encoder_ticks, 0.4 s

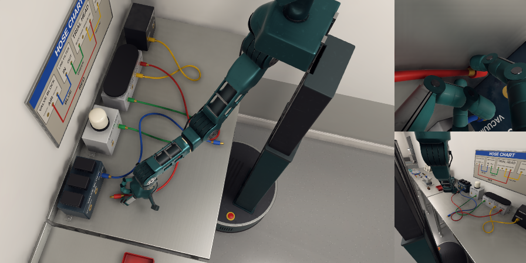R joints -69 32 59 1 -92 34, 325 492 8, 51 36 -78, 64 45 62, 32, tips 0 29 107, 19 11 153, -19 11 152. Torso joints 799. Base. Camera -40 755 1440, 16 -40 -90, -88 -47 5
1266,2415,2717,2057,999,2434,32,0,29,107,19,11,153,-19,11,152,799,0,0,2048

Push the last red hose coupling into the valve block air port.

1267,2412,2743,2057,975,2434,30,0,29,107,16,10,151,-19,11,152,799,0,0,2048
